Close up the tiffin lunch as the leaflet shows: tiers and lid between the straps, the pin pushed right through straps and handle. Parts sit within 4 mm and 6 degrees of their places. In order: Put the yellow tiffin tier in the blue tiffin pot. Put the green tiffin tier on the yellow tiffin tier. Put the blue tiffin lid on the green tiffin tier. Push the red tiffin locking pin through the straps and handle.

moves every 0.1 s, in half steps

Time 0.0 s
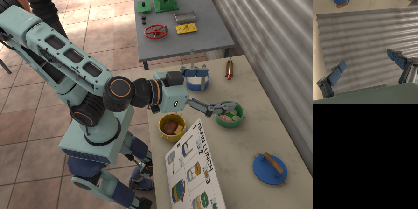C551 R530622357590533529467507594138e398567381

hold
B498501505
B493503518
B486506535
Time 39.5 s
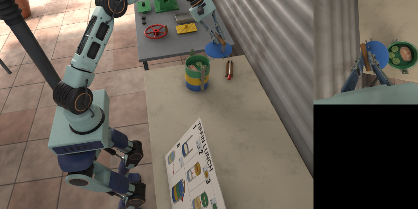C551 R554667478550581469414542471016e449599447

R486500558
R492502538
R496500517
hold
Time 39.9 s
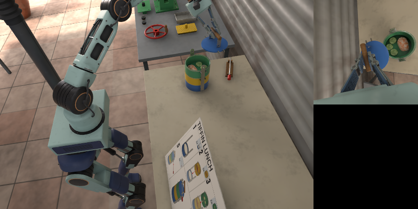C551 R551667488550581468414542471016e450606452

hold
R501498498
hold
hold
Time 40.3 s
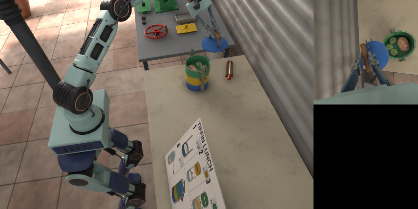C551 R551667487550581468414542471016e450606452

R492498494
R479500488
R461500479501500498500
R445502471
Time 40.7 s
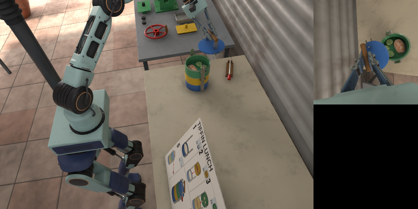C551 R546667484551580469414543471016e445599450

R432504462
R428508457
R438512463
R453514473
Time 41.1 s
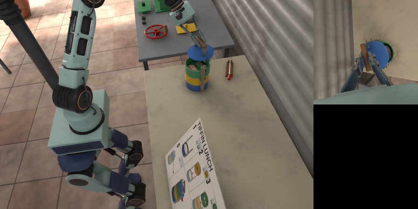C551 R532669476551580470415543471016e433586444

R474520485
R490520493498500499500
R497518498
R498516499
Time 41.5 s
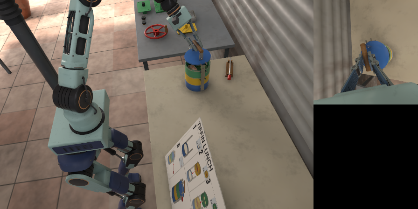C551 R529673475551580469415543471016e430585444

R500510500
R500506500e508502496
Re506500494
hold
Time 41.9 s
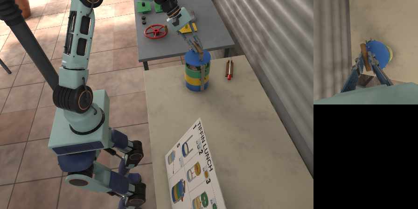C551 R529675475551580469415543471016e431586444

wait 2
R500500500
R500502500
R500504500
R500506500
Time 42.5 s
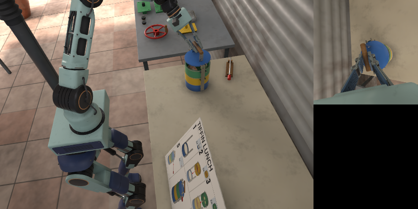C551 R529675475551580469415543471016e431586444

R500508500
R500510500
R500510500
R500510500
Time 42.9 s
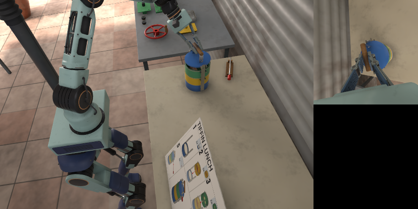C551 R529677475551580469415543471016e431587445

R500510500
R500512500
R500512500
R500512500
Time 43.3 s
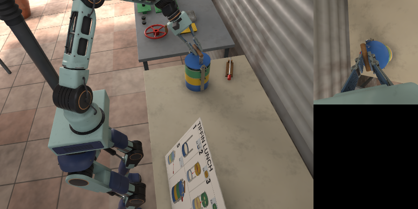C551 R530680475551580469415543471016e432587445

R500510500
R500510500
R500508500
R500506500
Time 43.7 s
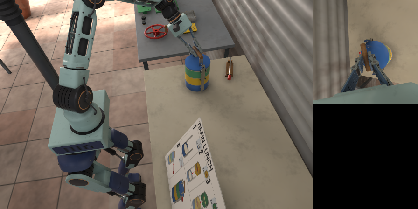C551 R530682475551580469415543471016e432588446

R500504500
hold
hold
R500502500500500500524
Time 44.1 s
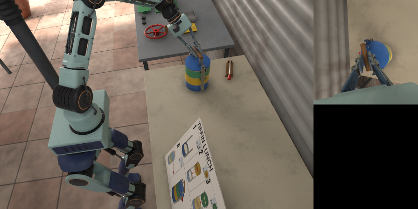C551 R530682475552580469415544471016e432588446

hold
R500502500
hold
hold
hold
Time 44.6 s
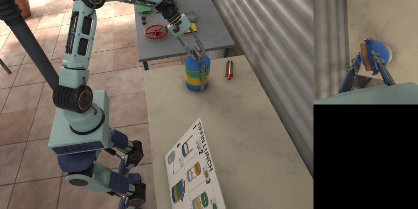C551 R530683475552580469415544471040e432588446

R499496502
R495488504
R487474508
R479458513
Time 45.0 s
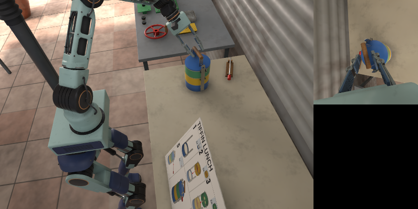C551 R528679476552580469415544471040e431587446

R477446513499500502500
R479438513499498502500
R492444509498492503506
R509456504497484505500
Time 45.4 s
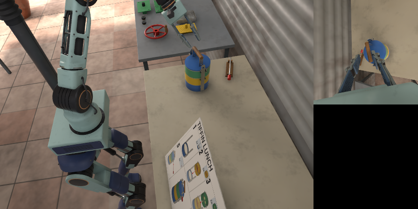C551 R524667478551580470415542468042e428583442

R527474496494476506500
R538488494494468506500
R542498492493466507500
R544500491491466506500
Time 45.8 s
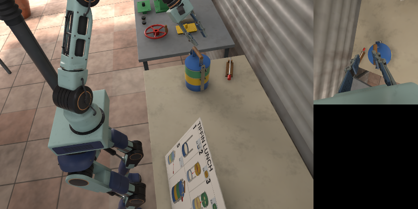C551 R533664477553582478423535446046e431581437

R545500494491464506500
R544498491491462506500
R543498490494464506500
R543500493492464504500
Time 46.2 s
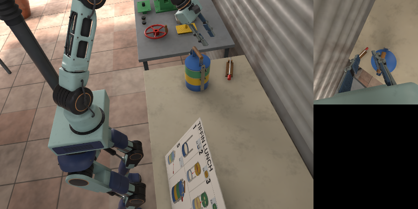C551 R542664475554583487440527425046e437580433

R543500493492464504500
R543500493492464504500
R544498491491464503500
R543500493491464503500
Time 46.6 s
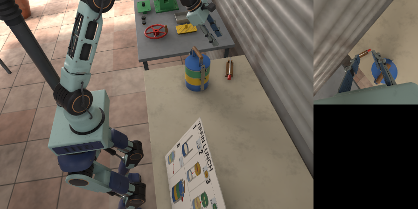C551 R552664473553585496462519410046e444581428

R541502493491462503500
R537508491492462504500
R528518494493464503500
R521526497492464502500
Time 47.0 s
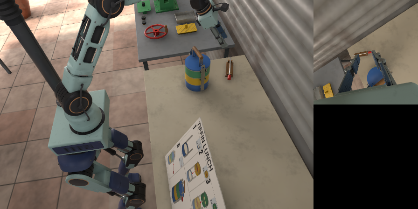C551 R559667472550587504488512401046e452583423

R516534498490464501500
R511538498492464502500
R508542498492464502500
R508540498492466502500
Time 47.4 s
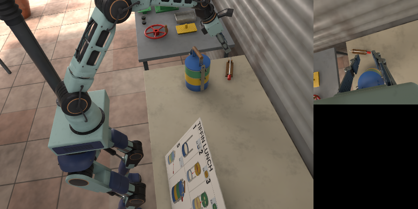C551 R561676471547588511515504401046e457586419

R508542498492464502500
R510542499491464499500
R510542499491464499500
R507544500492464502500
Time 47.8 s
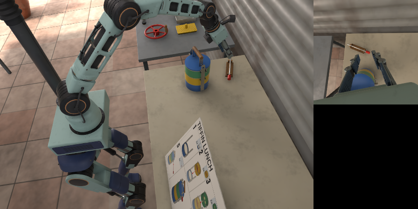C551 R563685471542589517542498409046e464590415

R511542498493464500500
R511540498493464500500
R508540498491464499500
R508542498491464499500
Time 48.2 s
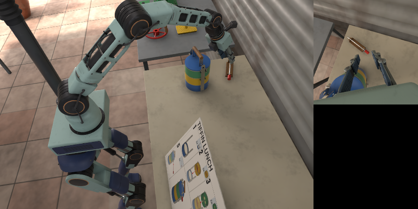C551 R565694470536591522565492424046e472596411

R510542499492464497500
R509542497494464498500
R508542498494462498500
R511542498492462497500
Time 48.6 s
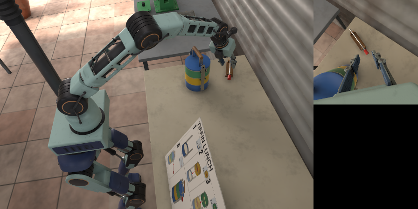C551 R568704470530592526583488446046e479603407

R510542499492464497500
R508542498492464497500
R509540497493466496500
R508536498495468497500
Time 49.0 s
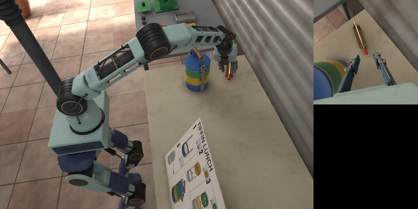C551 R570713469525593528594484470046e485613404

R507528500497474498500
R506520499497482498500
R503512499498490499500
hold
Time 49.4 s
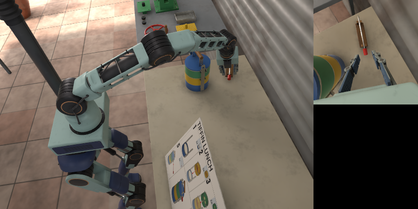C551 R570717469522593529597482483046e488618403

hold
hold
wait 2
R500506500500500500484
R501514503499502502500
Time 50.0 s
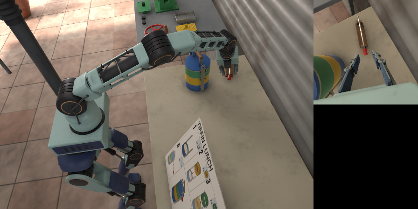C551 R570717469522593529597482482045e488619403

R504524505497504501500
R506534506497506501500
R506540506
R507540507497504501500
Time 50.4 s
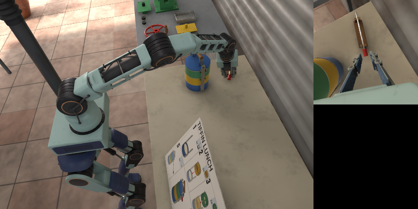C551 R571724471522594527596483480030e489623406

R506534506
R504526508500502500500
R505516503
R503510502
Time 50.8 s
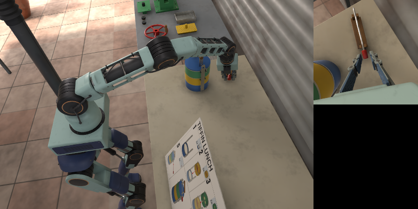C551 R573730472522594526596483478030e490628409

hold
hold
R500500500500500500470
R500500500
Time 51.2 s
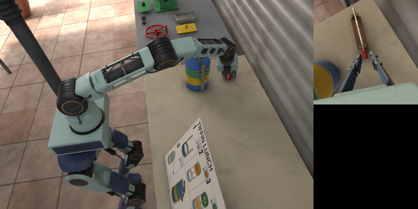C551 R573730472522594526596483478027e490629409

hold
hold
hold
hold
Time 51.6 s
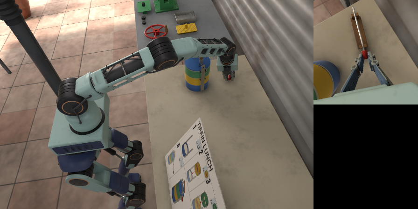C551 R573730472522594526596483478016e490629409

R500492500
R500480500
R499464494501498498500
R496448488499496497500
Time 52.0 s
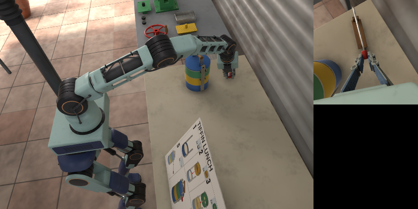C551 R573725471523594526596482479016e490626408

R491426477501494496500
R488412468501490496500
R487406458501488496500
R486406457501486496500
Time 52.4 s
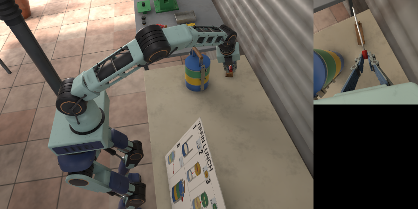C551 R570706464525593528597478486016e485611400

R485404454502486494500
R483400453501486491500e466440439
R483402453501484491500e464446442
R486406452500484493500e461452450
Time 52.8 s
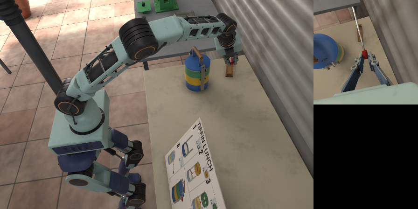C551 R567685453528591532596472497016e477597387

R484410448500486493500
R481418442500486493500
R479438431500486493500
R475460418500486493500
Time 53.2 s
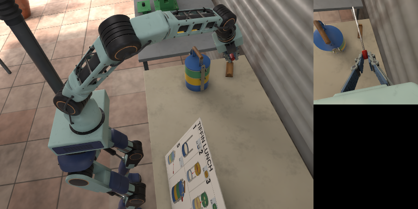C551 R562669440530589535594466506016e467588376

R473480407503486492500
R471492399501486491500
R469504400500486493500
R470514408500488493500
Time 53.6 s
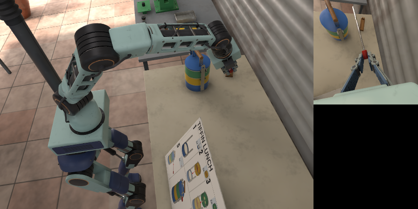C551 R555668419532586538590459516016e456583361

R476532421501488491500
R483552438499486490500
R490574462498486492500
R492586480498488492500
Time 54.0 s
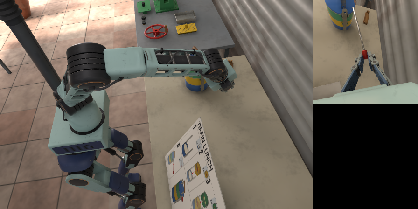C551 R551681407534584542585453525016e452586349

R493580493500492493500
R493558500501494496500
R494536506499496497500
R497514508
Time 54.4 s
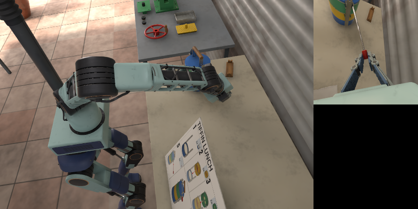C551 R550692408535583543582450528016e456592345

R497504505
hold
hold
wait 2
R498500503
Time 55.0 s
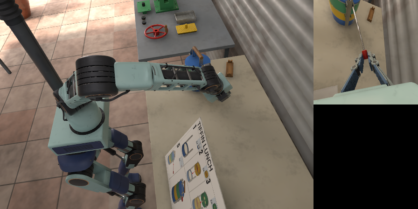C551 R550692408535583543582450528016e456591345

R495498504
R493498507501502498500
R489498509
R488500514500502500500
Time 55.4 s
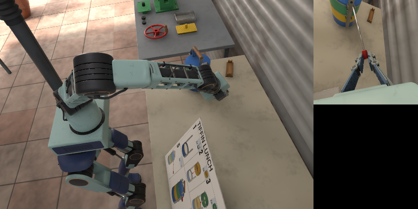C551 R548692410536583543582450527016e455590346

R489500517499502502500
R491502518500502500500
R493502517500502500500
R496502514
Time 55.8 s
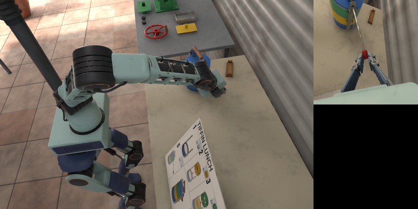C551 R546692414537583542583450526016e455588349

R498500511
R497500508
R497500505
R498500503
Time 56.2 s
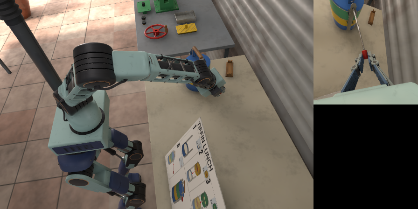C551 R546692415537583542583450526016e455587351

hold
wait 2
R499500502
R499500504
R497500508
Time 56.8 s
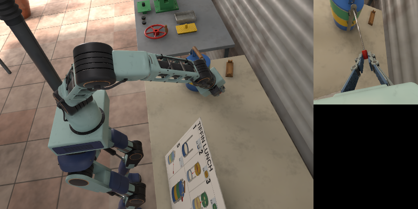C551 R546692416537583542583450526016e455587351

R497500512
R494500516
R494500520
R492500526
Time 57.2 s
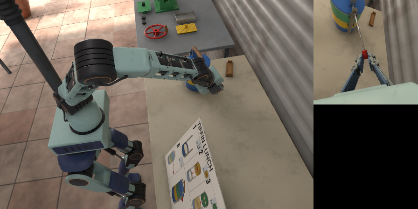C551 R545693419537583542583450526016e455586353

R490498529
R491500532
R487500537
R487500542
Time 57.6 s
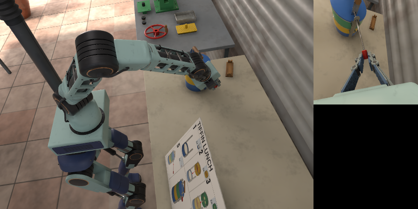C551 R543693426537583542583450526016e456584358

R486498546
R486500543
R488500540
R488500535
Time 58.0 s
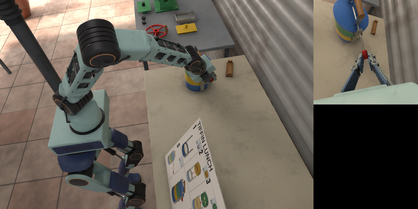C551 R540692436537583542583450526016e456582365

R491500532
R490500529
R492500526
R493500524
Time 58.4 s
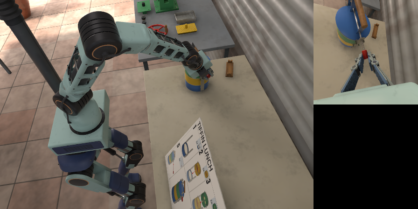C551 R538693442537583542583450526016e457581371

R492498526
R493500522
R494500520
R494498520
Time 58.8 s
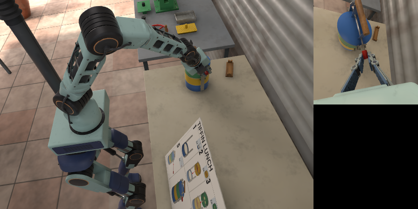C551 R537693447537583542583450526016e457580375

R495498518
R496500514
R496500509
R497500508
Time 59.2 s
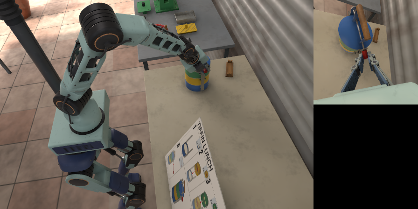C551 R536692450537583542583450526016e457579377

hold
hold
R498500503500500500518
hold
